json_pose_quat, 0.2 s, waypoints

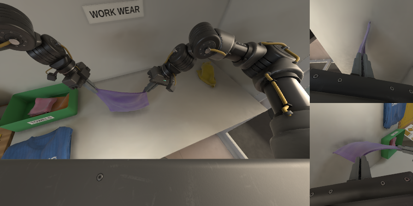R 457 33 289, -2 64 -77, -32 72 61, 2. L 458 293 283, 0 -31 -95, 100 0 0, 3. Base. Head 0 56. Camera 122 0 667, 56 0 -83, 0 -100 0
{"right": {"position": [0.457, 0.033, 0.289], "rotation": [0.047, -0.156, 0.927, 0.336], "gripper": 0.002}, "left": {"position": [0.458, 0.293, 0.283], "rotation": [0.110, 0.700, 0.697, -0.110], "gripper": 0.003}, "base": [0.000, 0.000, 0.000], "head": [-0.001, 0.977]}

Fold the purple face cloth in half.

{"right": {"position": [0.447, 0.033, 0.295], "rotation": [0.049, -0.169, 0.925, 0.338], "gripper": 0.004}, "left": {"position": [0.447, 0.293, 0.289], "rotation": [0.109, 0.700, 0.696, -0.112], "gripper": 0.000}}
